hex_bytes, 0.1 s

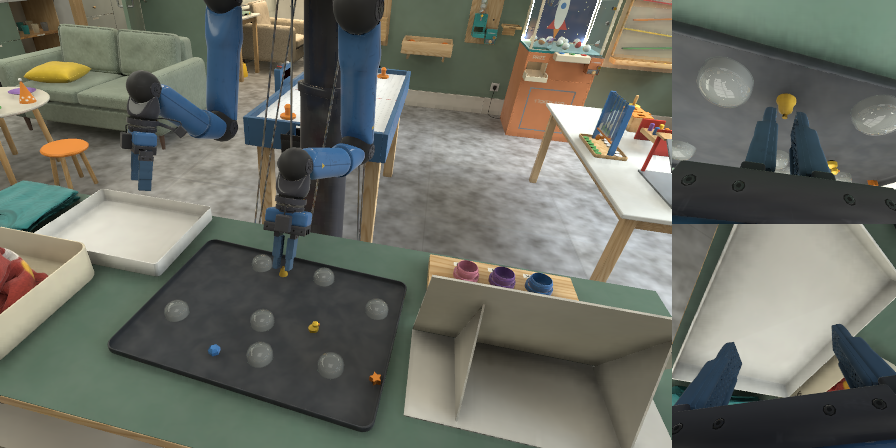R -465 491 918, -12 95 -29, 54 -18 -82, 94. L -94 588 730, -10 90 -43, 97 0 -23, 18. Base. Camera 625, 2 55 84, 100 -4 0

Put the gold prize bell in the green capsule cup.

800800800800800800000800800800800800800FFF800800800
